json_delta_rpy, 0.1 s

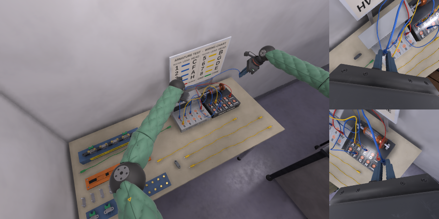R 902 -736 1043, 30 28 -91, 66 -75 -1, 11. L 949 -246 1044, 20 -31 -93, -83 -56 1, 11. Base. Camera 439 153 1867, 50 -27 -82, -53 -85 -4

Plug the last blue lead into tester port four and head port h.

{"right": {"position": {"x": -8.5, "y": 13.0, "z": -9.1}, "rotation": {"roll": 2.0, "pitch": -2.1, "yaw": -2.0}, "grip": 0.00}, "left": {"position": {"x": 0.5, "y": -15.8, "z": -10.7}, "rotation": {"roll": -2.2, "pitch": -1.9, "yaw": 2.0}, "grip": 0.00}}
